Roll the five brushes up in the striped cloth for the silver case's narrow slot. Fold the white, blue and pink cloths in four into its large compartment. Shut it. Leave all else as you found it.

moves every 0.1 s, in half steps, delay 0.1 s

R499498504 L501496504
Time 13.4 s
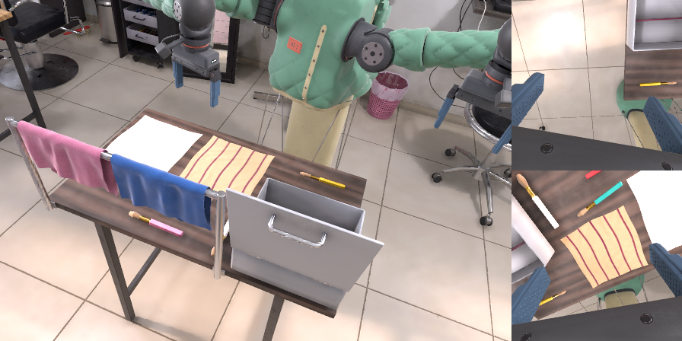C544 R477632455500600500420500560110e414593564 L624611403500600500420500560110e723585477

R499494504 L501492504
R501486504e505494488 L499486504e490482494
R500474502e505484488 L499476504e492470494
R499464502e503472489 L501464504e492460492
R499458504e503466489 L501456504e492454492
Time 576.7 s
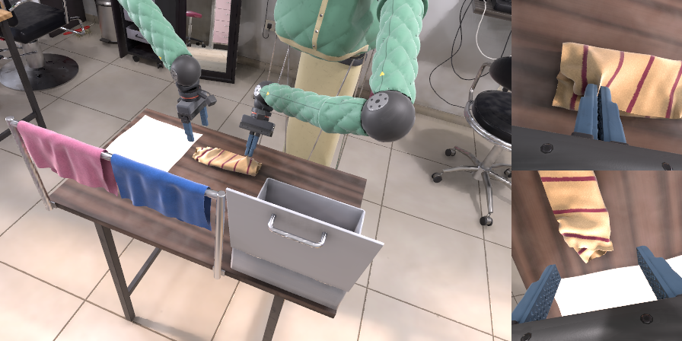C544 R474693493516598493461500408085e397583587 L517712490478578441407500536002e592615427

L504506507491500504500
hold
hold
hold
hold
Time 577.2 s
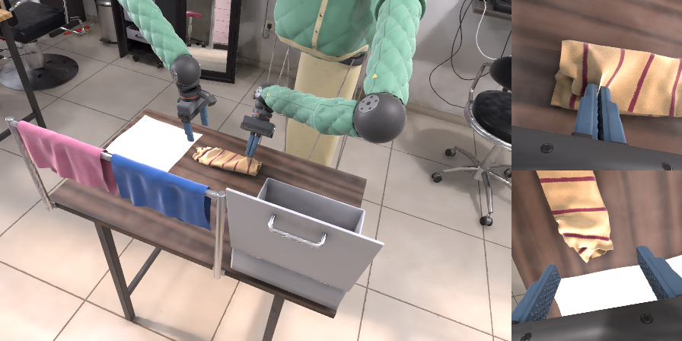C544 R474693493516598493461500408085e397583587 L517713491476574437407500536002e588618429

hold
hold
hold
hold
hold
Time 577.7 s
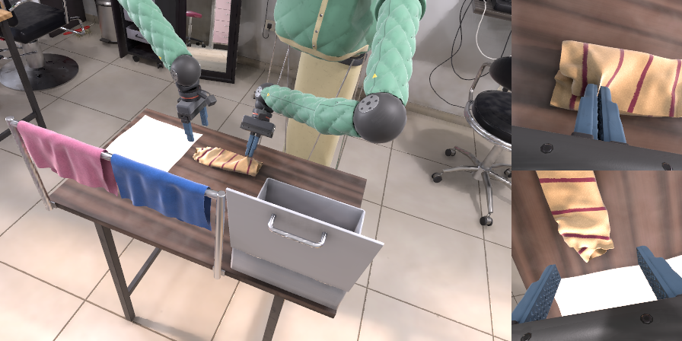C544 R474693493516598493461500408085e397583587 L517713491476574437407500536002e588618429

hold
hold
hold
hold
hold
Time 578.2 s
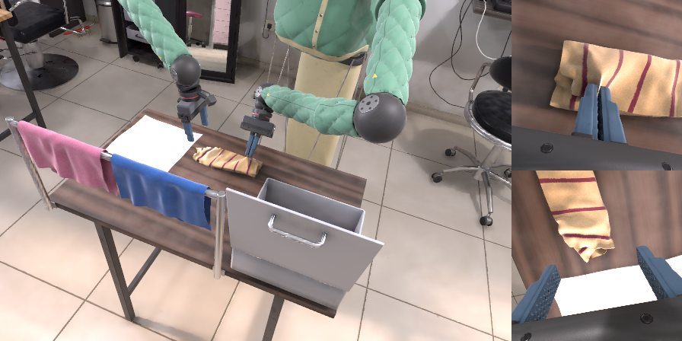C544 R474693493516598493461500408085e397583587 L517713491476574437407500536002e588618429

hold
hold
hold
hold
R519504501500498500517
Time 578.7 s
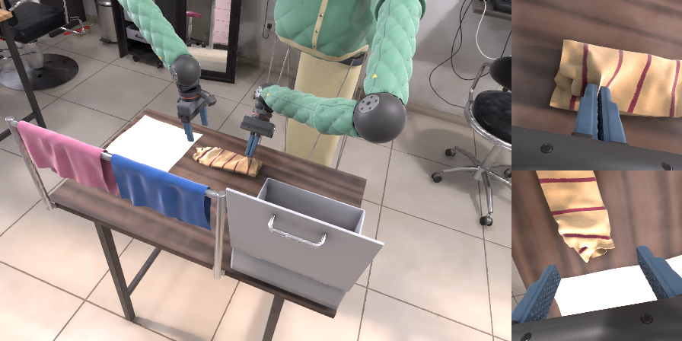C544 R474693493516598493461500408085e397583587 L517713491476574437407500536002e588618429

R535512501500496498500
R549522500499492496500
R555530498497492497500e515530461
R553538499497490497500e516530459
R545542499497490497500
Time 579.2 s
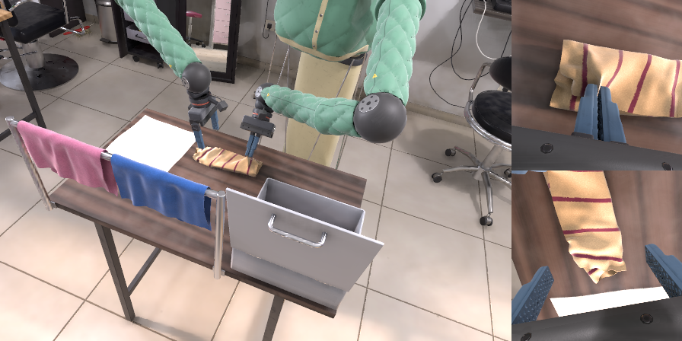C544 R484699493519598493467500406102e399587582 L517713491476574437407500536002e588618429

R532546498499492496500
R520548497 L502498501
R512550499
R510550499
R508544500
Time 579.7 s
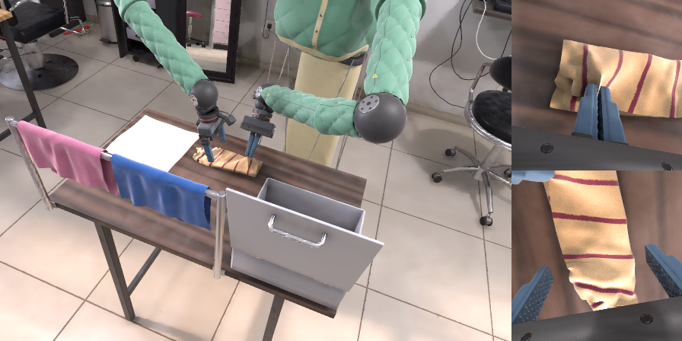C544 R490712492522597494471500404102e402596576 L517713491476574437407500536002e588618429

R504536499e511526485
R502530500e509516485
R502520501e508516490
R502508501
R502502501
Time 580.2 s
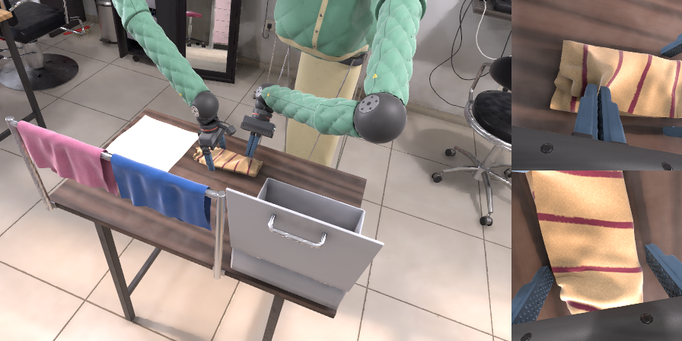C544 R491721492522597494471500404102e404602573 L517713491476574437407500536002e588618429

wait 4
R502498501500500500497
hold
hold
R502496501500500500497
hold
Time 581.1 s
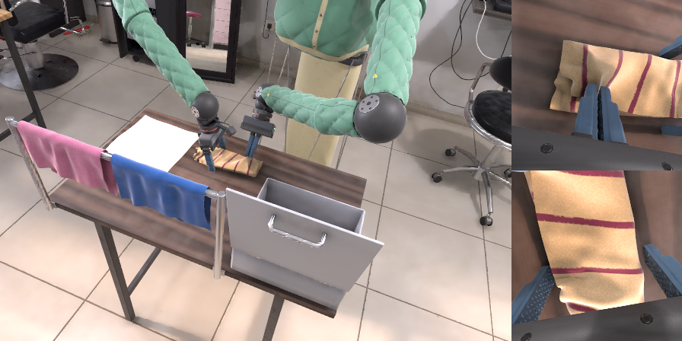C544 R491721492522597494471500404099e404602573 L517713491476574437407500536002e588618429

R500498500498500500497
R500498500
R502498501500500500497
hold
R502498501500500500497
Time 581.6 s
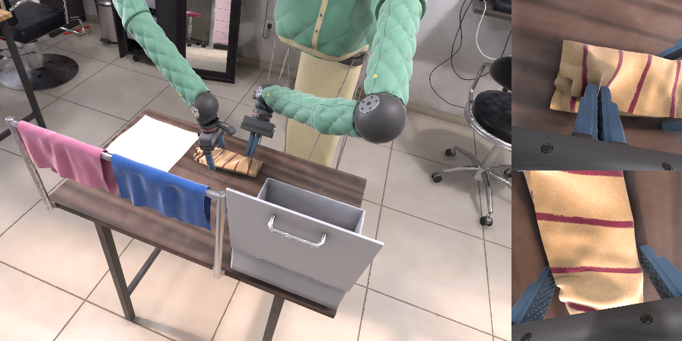C544 R491721492522597493471500404090e404602574 L517713491476574437407500536002e588618429

hold
R502496501500500500497
hold
R502496501500500500497
hold
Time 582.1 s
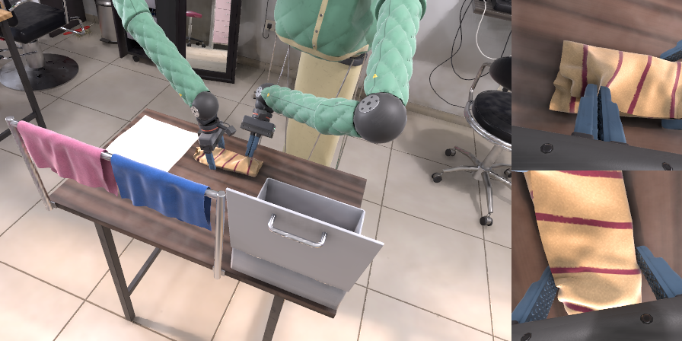C544 R491721492522597493471500404084e404602574 L517713491476574437407500536002e588618429

R502498501500500502497
hold
R502498501500500500497
hold
R500498502500500500497
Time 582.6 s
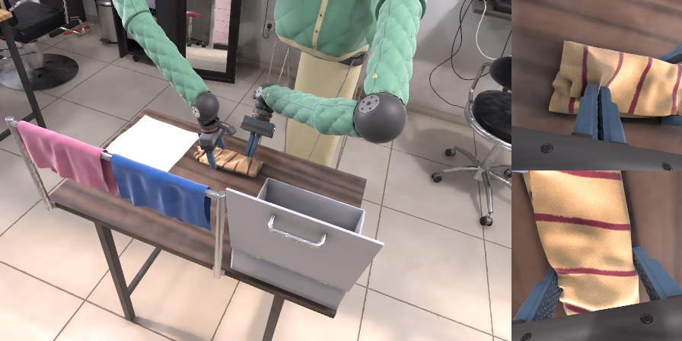C544 R491721492521597493471500404075e404602573 L517713491476574437407500536002e588618429

hold
hold
R502498500
hold
hold
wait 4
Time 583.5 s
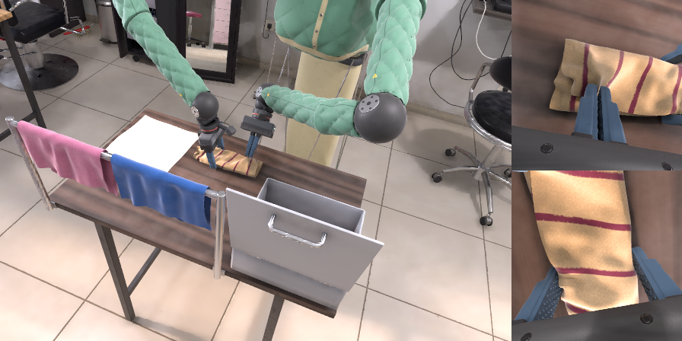C544 R491721492522597493471500404073e404602573 L517713491476574437407500536002e588618429

hold
hold
hold
hold
hold
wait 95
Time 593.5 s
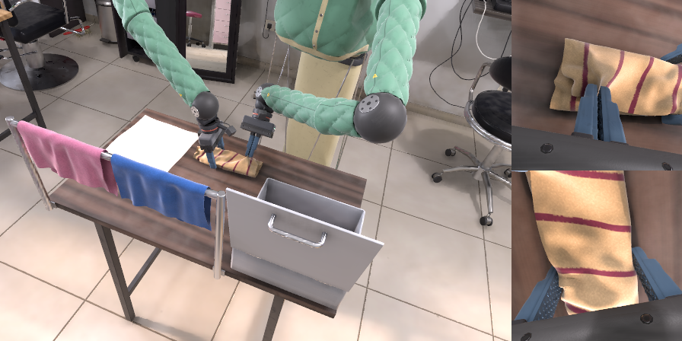C544 R491721492522597493471500404073e404602573 L517713491476574437407500536002e588618429

hold
hold
hold
hold
R502498501500500500522
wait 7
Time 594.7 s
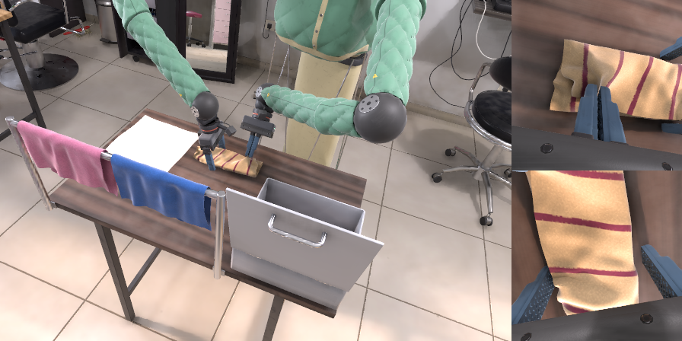C544 R491721492522597493471500404095e404602573 L517713491476574437407500536002e588618429

hold
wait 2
R500476502
R499452502
R493434504
R487426507e487456516
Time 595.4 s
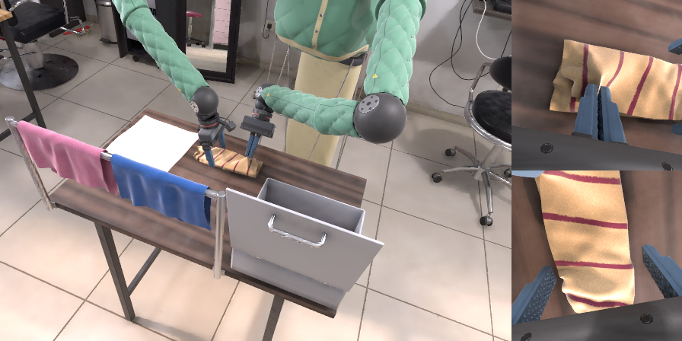C544 R490715492522597493471500404095e403600575 L517713491476574437407500536002e588618429

R483424513500502500500e482452527
R480428520500506500500e482460536
R473436530500508498500e480468551
R470442535500508498500e479470557
R474456534500506498500
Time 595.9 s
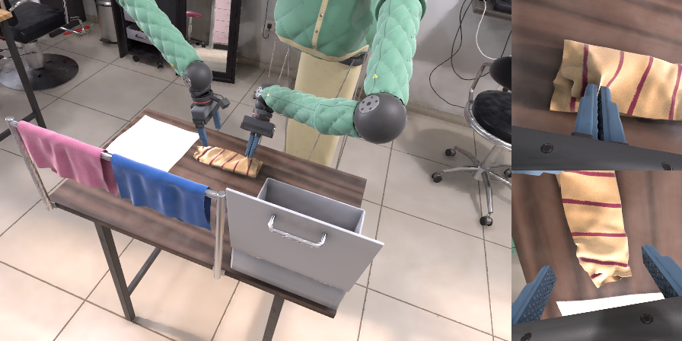C544 R484697497522597492467499406095e398588585 L517713491476574438407500536002e588618429

R482470527
R489484515500502500500
hold
hold
hold
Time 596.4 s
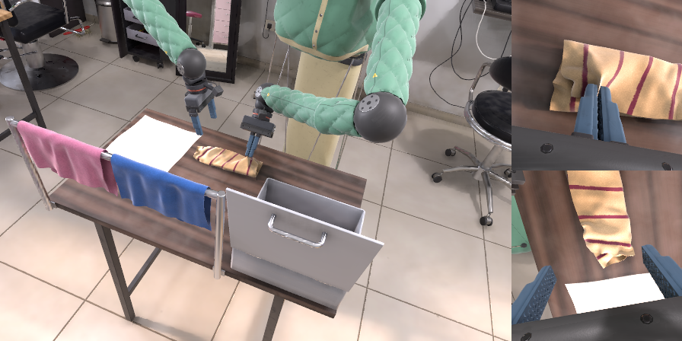C544 R480692502523597491464499407095e395584594 L517713491476574437407500536002e588618429

hold
hold
hold
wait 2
L502494500504500499500
L500488498507500496500
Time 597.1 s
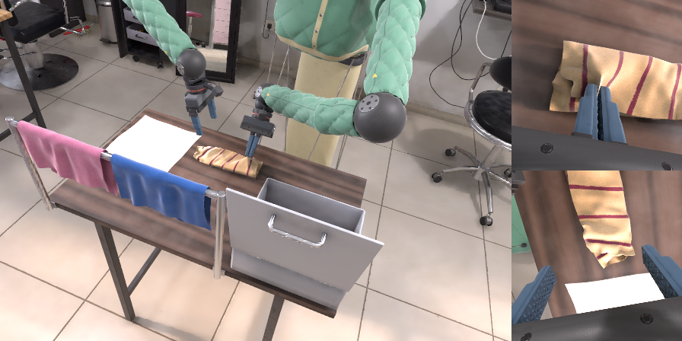C544 R480692502523597491464499407095e395584594 L517713491476574437407500536002e588618429

L499484494511500495500
L498482492513500495500
L498482492517500494500
L498478490519500493500e529466484
L496476484523500492500e533460483
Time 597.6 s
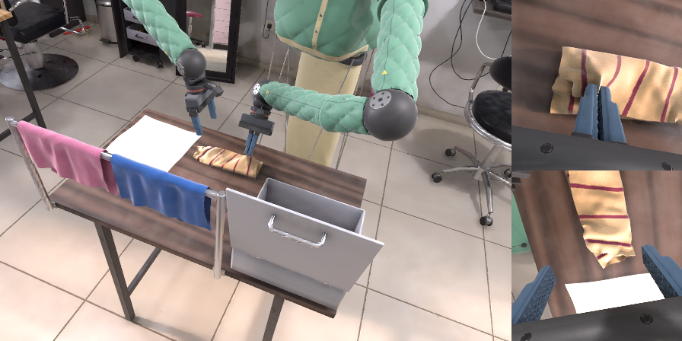C544 R480692502523597491464499407095e395584594 L516710489479580444407500536002e593613426

L493474481525500492500
L495478481526500489500
L495476479526500489500
L494482477527498491500
L492486477527500491500e531470490
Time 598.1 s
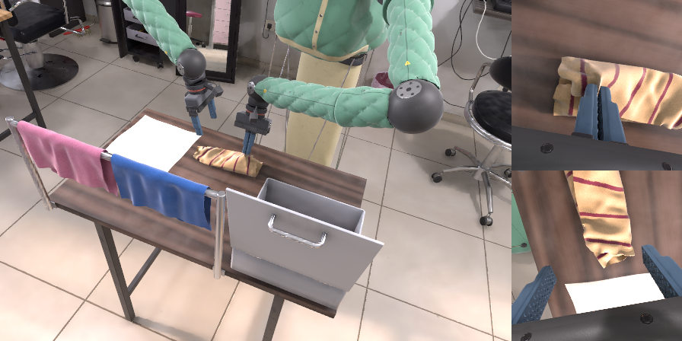C544 R480692502523597491464499407095e395584594 L514704484487593465407501536002e603604422

L492490475526500489500
L492492475524500490500
L494492475527500491500
L492492475527500491500
R502496501 L492494475526500489500
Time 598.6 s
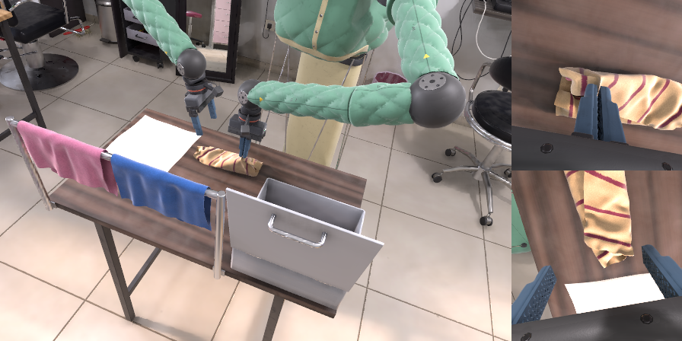C544 R480692501523597491464499407095e395584594 L511702478496599488407500536002e611598421

L492496475524500490500
L492498477525500492500
L493500479527500491500e500510502
L493504479527500491500e497514503
L495508479527500491500e491522504
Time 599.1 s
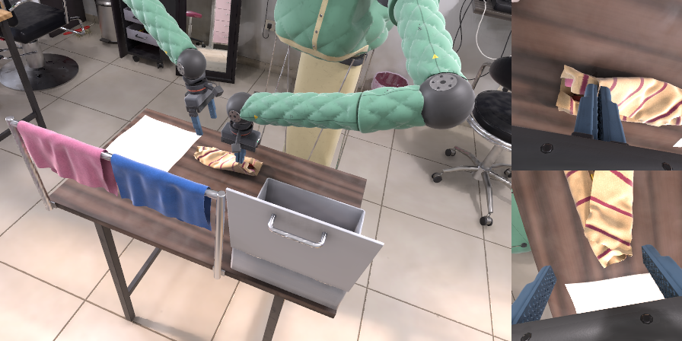C544 R480692502522597491464499407095e395584594 L509702471505599512407500536002e614598420

L495512479526500489500
L493512479524500490500
L493514481524500490500
L495514481525500492500
L494514483523498492500
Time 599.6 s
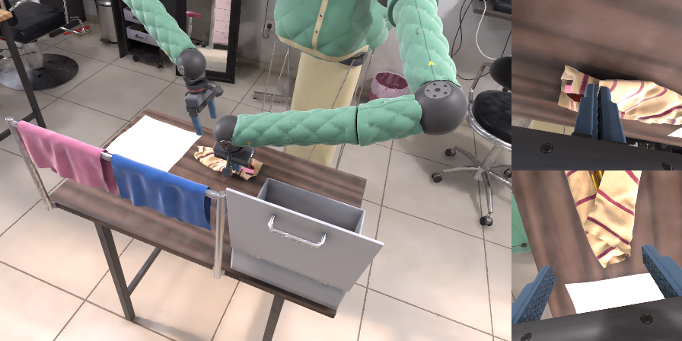C544 R480692501522597491464499407095e395584594 L507705465514593535407500536002e613603421

L496516483521498493500
L496516484520500491500
L497516486519500493500
L496516491517500494500
L498514492513500495500e469524510
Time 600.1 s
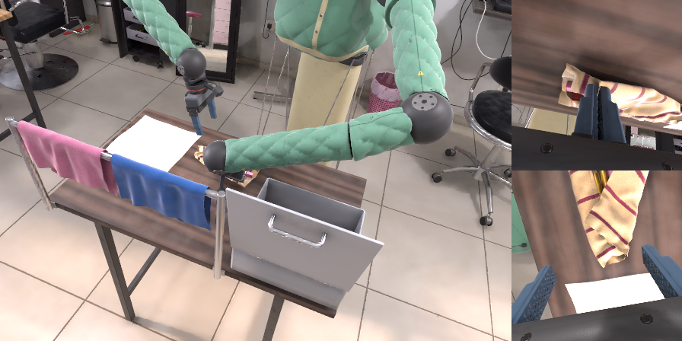C544 R480692501522597491464499407095e395584594 L505710460520582553406500535002e610612423

L498512492511500495500
L500510492509500496500
L499508496508500498500
L500504498506500499500
L501502498
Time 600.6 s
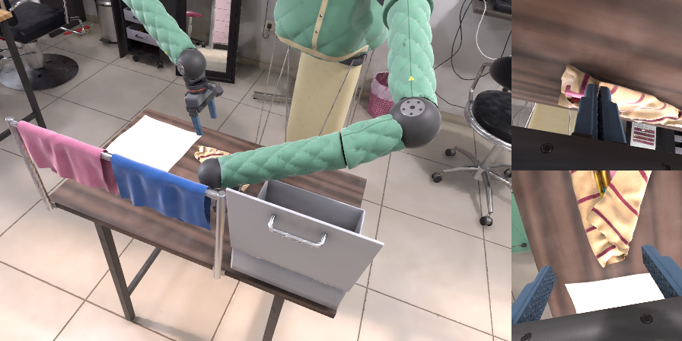C544 R480692502522597491464499407095e395584594 L504714458523576561406500535002e606616425

hold
hold
hold
hold
R508498498502504500460
R514498497502510501460
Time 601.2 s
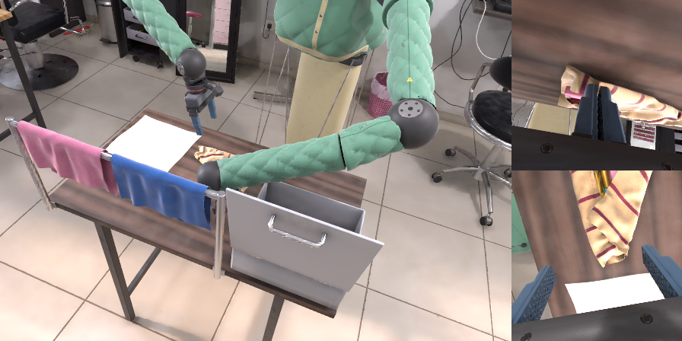C544 R480692501523597491464500407095e395584594 L504714458523574562406500535002e606617425

R519500495504516501460
R523500494505520503463
R529500491505524503500
R532500490505528503500e515510455
R532504490507530502500e517512452
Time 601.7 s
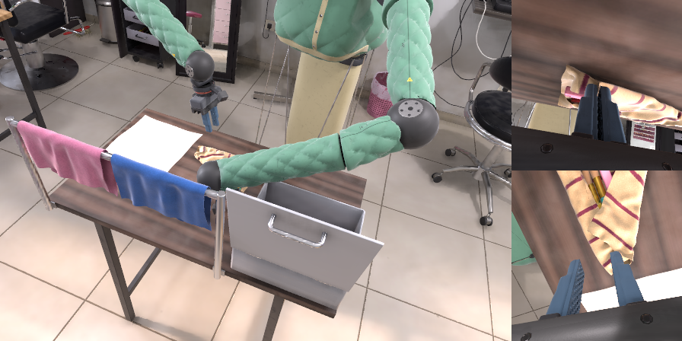C544 R486692499519598491448503414030e396585589 L504714458523575562406500535002e606617425

R536504489509532502500e518516450
R534506489509534502500e517518454
R534504489507534504500
R532506490507534504500
R532506490507536504500
